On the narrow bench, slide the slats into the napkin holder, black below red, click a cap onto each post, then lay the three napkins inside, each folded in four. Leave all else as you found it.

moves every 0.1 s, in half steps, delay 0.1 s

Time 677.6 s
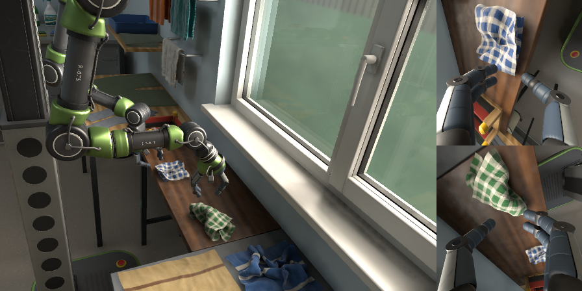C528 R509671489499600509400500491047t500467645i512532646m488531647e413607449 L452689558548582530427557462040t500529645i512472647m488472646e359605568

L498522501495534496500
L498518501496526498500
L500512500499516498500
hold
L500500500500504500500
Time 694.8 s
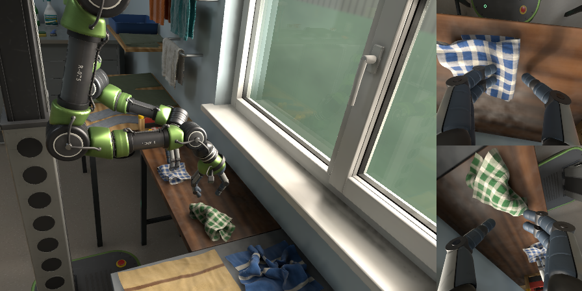C528 R510671489499600509400500491047t500467645i512532646m488531647e413607449 L469696565504600492458509590042t500530646i512471647m488471647e393611559

hold
hold
hold
L497502500
L497504500
hold
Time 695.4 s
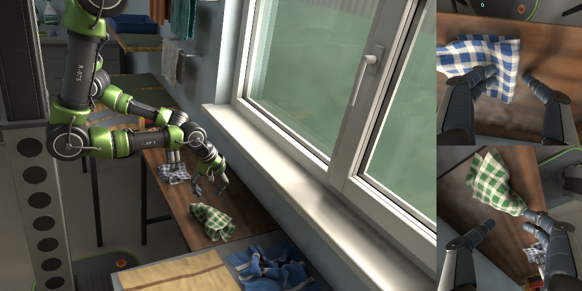C528 R509671489499600509400500491047t500467645i512532646m488531647e413607449 L470697565503600494458507590042t500530646i512471647m488471647e394611559

hold
hold
L499504498504500502500
L499506498510500503500
L499506498510500503500
hold
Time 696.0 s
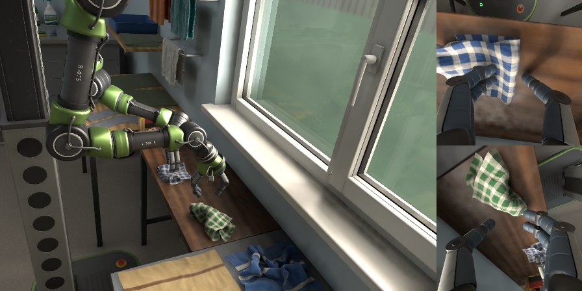C528 R509671489499600509400500491047t500467645i512532646m488531647e413607449 L470697565502600496458505591042t500530645i512471647m488471647e395611559

hold
Lm500499500
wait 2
L499504498501500502500t500495500i500505500m500505500
L500502497
L502502493t500495500
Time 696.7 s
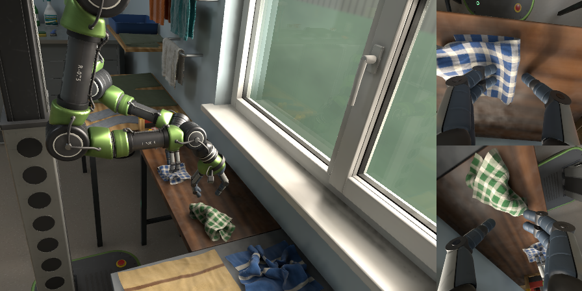C528 R509671489499600509400500491047t500467645i512532646m488531647e413607449 L470698565502600498458502591041t500529646i512471646m488472646e396611559

L502502493t500495500i500504500m500505500
L501502492t500495500i500504500m500504500
L501502492t500495500i500504500m500504500
L501502492t500495500i500504500m500504500
L503502490t500495500i500504501m500504501
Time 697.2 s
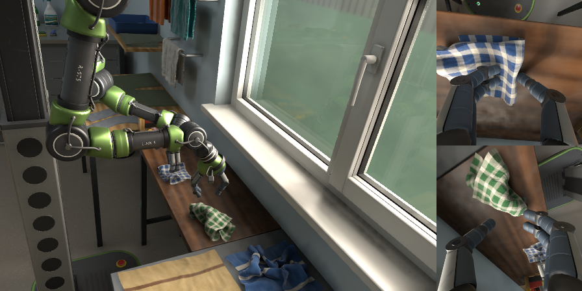C528 R509671489499600509400500491047t500467645i512532646m488531647e413607449 L470698564501600499458502591026t500521645i512478646m488479646e397611558

L503502490t500495500i500504501m500504501
L503502490t500495500i500504501m500504501
L503504490t500494500i500505500m500505500
L502504489t500494500i500505500m500505500
L502504489t500494500i500505500m500505500
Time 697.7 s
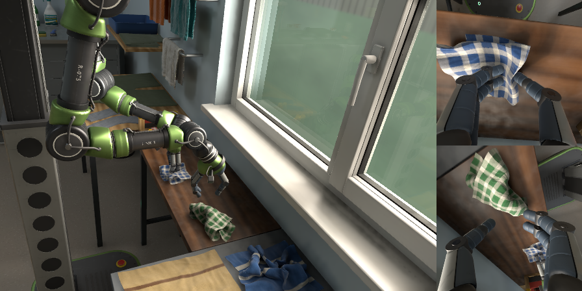C528 R509671489499600509400500491047t500467645i512532646m488531647e413607449 L471697562501600499458502591015t500516646i512484647m488484647e398610558

L502502489t500493499i500505500m500505500
Lt500493499i500505500m500505500
Lt500493499i500505500m500505500
Lt500493499i500505500m500505500
Lt500498499i500505500m500505500
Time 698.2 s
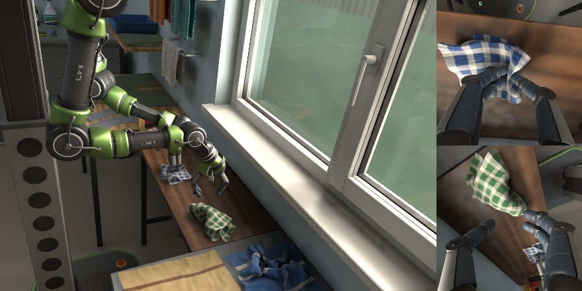C528 R509671489499600509400500491047t500467645i512532646m488531647e413607449 L472697560501600499458501591002t500510646i512490647m488491647e399610558

Li500503500m500506500
Li500501499m500506499
Li500502499
Lt500485493i500510495m500510495
L497504500t500474486i500519491m500518490
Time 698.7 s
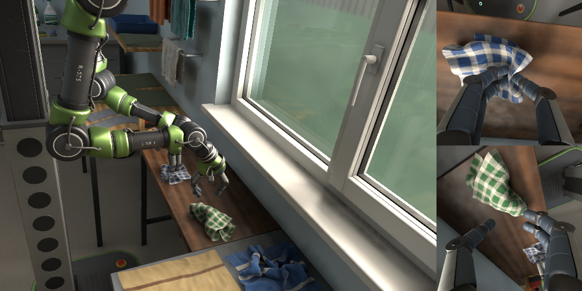C528 R509671489499600509400500491047t500467645i512532646m488531647e413607449 L472697560501600499458502591001t500511647i512491647m488495647e399610558

Lt500467478i500526486m500524485
hold
Lt500468479
hold
L497502500
L497494500496500498500
L497482502490500497500
